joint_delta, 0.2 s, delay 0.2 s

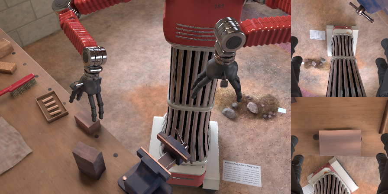R joints 16 74 -28 123 -131 83 -13, 420 -444 990, 30 -22 -93, -59 -81 0, 126, tips 18 -74 147, 18 74 147, -18 74 147, -18 -74 147. L joints 105 24 -93 98 -77 91 -16, 469 51 1190, 0 0 -100, 0 -100 0, 126, tips 18 74 147, 18 -74 147, -18 -74 147, -18 74 147. Torso joints 563. Camera 1166 -79 1925, -66 -10 -74, -13 99 -2

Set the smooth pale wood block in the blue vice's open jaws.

R497487491480485490495500i500500500m500500500r500500500
